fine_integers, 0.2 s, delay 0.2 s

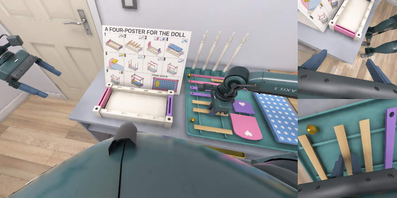R 343 -341 22, 0 -1 -100, 95 -32 1, 19. L 485 311 172, -6 -57 -82, -99 11 0, 107. Base. Head -9 52. Camera 104 -12 491, 61 -10 -79, -16 -99 0
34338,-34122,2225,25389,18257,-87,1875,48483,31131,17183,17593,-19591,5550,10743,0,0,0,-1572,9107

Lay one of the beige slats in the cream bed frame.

35270,-31064,8285,26372,16791,-58,0,48468,31120,17181,17592,-19593,5554,10743,5,11,2,-1581,9106
